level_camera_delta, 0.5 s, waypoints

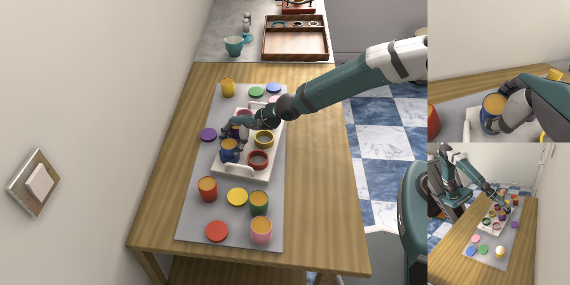R -19 724 674, -46 83 -32, -56 0 83, 49, tips 15 14 124, 22 78 125, 4 78 125. Base. Camera 806, -7 72 69, 100 10 0

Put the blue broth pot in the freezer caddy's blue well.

R501500500500500500512t500492500i500508500m500508500 B500500500
